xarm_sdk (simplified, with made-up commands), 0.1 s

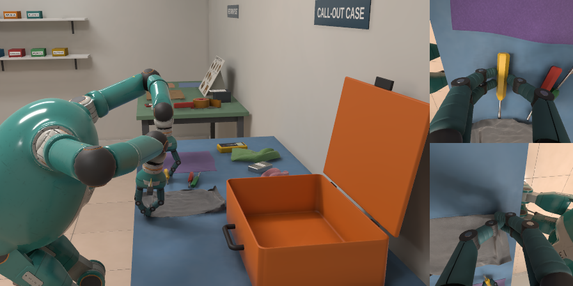R 329 -223 824, -14 20 -97, -99 0 14, 0, tips 0 -3 145, 12 -4 144, -12 5 147. L 401 113 827, 1 0 -100, 100 1 1, 14, tips 0 17 145, 12 -14 146, -12 -14 146. Base. Camera 346 -1591 1419, 13 95 -27, 99 -14 -1
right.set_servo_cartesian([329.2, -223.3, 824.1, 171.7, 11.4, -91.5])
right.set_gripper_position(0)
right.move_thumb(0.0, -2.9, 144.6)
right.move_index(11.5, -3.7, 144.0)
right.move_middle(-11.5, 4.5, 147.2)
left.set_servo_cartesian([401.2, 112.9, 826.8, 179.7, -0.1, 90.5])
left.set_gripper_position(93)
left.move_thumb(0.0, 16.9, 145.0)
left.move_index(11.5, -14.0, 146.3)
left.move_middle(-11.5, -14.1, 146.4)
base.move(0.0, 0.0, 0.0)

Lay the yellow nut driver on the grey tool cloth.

right.set_servo_cartesian([329.3, -223.0, 823.8, 171.7, 11.4, -91.5])
right.set_gripper_position(1)
right.move_thumb(0.0, 20.7, 129.6)
right.move_index(11.5, -17.1, 135.6)
right.move_middle(-11.5, -17.6, 135.2)
left.set_servo_cartesian([401.1, 111.9, 833.8, 179.7, -0.3, 90.5])
left.set_gripper_position(3)
left.move_thumb(0.0, 4.7, 140.4)
left.move_index(11.5, -4.7, 143.1)
left.move_middle(-11.5, -4.9, 143.2)
